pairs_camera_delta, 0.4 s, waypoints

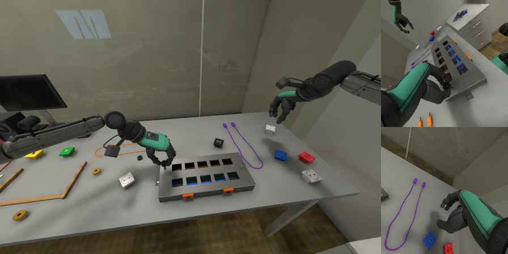R 353 -40 522, 1 78 62, 10 -62 78, 33, tips 15 23 125, 24 71 125, 7 71 125, -10 40 66, -21 39 60. L -103 131 475, 4 79 61, -99 11 -7, 16, tips 16 -33 124, 24 -65 125, 6 -64 125, -10 -43 56, -22 -42 51. Base. Head 5 29. Camera 1280, -1 -79 -61

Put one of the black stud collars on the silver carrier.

R: position x=+0 y=+0 z=+0 grip=+1 thumb thumb_x=+0 thumb_y=+0 thumb_z=+0 index index_x=+0 index_y=+0 index_z=+0 middle middle_x=+0 middle_y=+0 middle_z=+0 ring ring_x=+0 ring_y=+0 ring_z=+0 little little_x=+0 little_y=+0 little_z=+0 | L: position x=-1 y=+18 z=+15 grip=-15 thumb thumb_x=+1 thumb_y=-5 thumb_z=-1 index index_x=-1 index_y=+5 index_z=-1 middle middle_x=+0 middle_y=+3 middle_z=-1 ring ring_x=+0 ring_y=+1 ring_z=+0 little little_x=+1 little_y=+1 little_z=+0 | base forward=+0 left=+0 turn_left=+0.0
